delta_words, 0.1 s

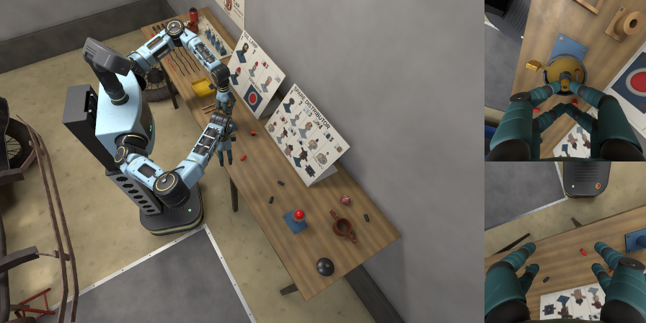R -77 998 595, 0 100 0, -19 0 98, 84, tips 19 -50 131, 19 50 131, -19 50 131, -19 -50 131. L -74 1062 902, 9 99 -6, 58 0 82, 8, tips 19 12 130, 19 -13 130, -19 -5 128, -19 6 128. Base. Camera 1219, 0 87 49, 100 0 0

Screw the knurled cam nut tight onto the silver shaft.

R right 0 open 1t500500500i500500500m500500500r500500500 L left 9 near 6 cw 37 close 8t500488495i500519491m500512494r500489494
